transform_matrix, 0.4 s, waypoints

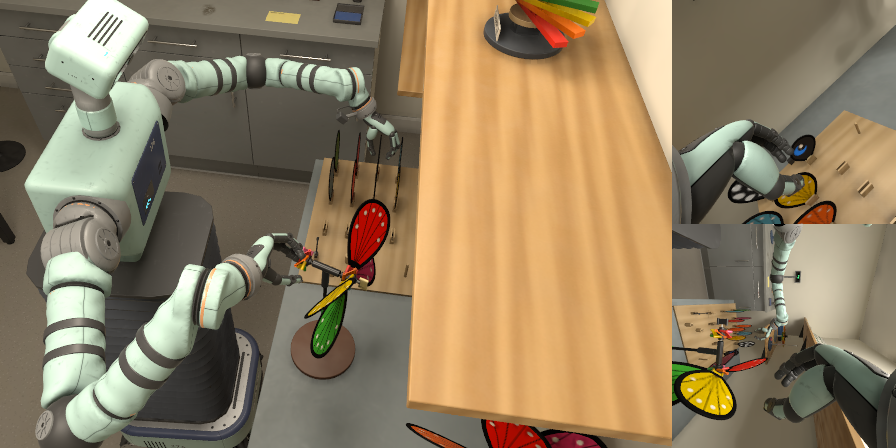R 416 -283 1281, 70 22 -67, -8 97 23, 26, tips 13 20 104, 20 59 106, 5 58 105. L 579 283 1034, 2 -16 -99, -99 17 -4, 27, tips 13 -20 104, 20 -59 105, 5 -59 105. Base. Camera 480 -810 1994, -1 66 -75, 100 5 3
right matrix: -0.705 -0.083 0.704 0.416 0.108 0.969 0.222 -0.283 -0.701 0.233 -0.674 1.281; gripper: 0.026; thumb: 0.013 0.020 0.104; index: 0.020 0.059 0.106; middle: 0.005 0.058 0.105
left matrix: -0.170 -0.985 0.018 0.579 -0.974 0.165 -0.156 0.283 0.151 -0.044 -0.988 1.034; gripper: 0.027; thumb: 0.013 -0.020 0.104; index: 0.020 -0.059 0.105; middle: 0.005 -0.059 0.105
base: 0.000 0.000 0.000

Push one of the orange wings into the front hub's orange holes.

right index: 0.020 0.058 0.105
left matrix: -0.084 -0.996 0.012 0.579 -0.996 0.084 0.003 0.345 -0.004 -0.011 -1.000 0.946
